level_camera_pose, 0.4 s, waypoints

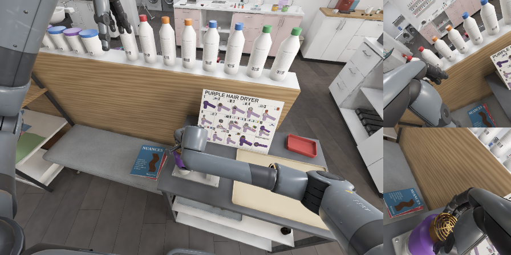R -43 577 395, -1 100 1, -34 -1 94, 51, tips 17 13 123, 27 80 124, 6 81 124, -13 41 58. L -198 154 456, 0 100 0, -10 0 -99, 96, tips 17 13 122, 29 -106 123, 6 -107 125, -18 -107 121. Base. Camera 1625, 0 75 66, 100 0 0
R489644349499600501466499594051t500500500i500500500m500500500r500500500 L451538364500600500490500401096t500500500i500500500m500500500r500500500 B500500500

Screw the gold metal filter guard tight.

R490644349500600502548498588036t501514499i499493500m500492499r500501498
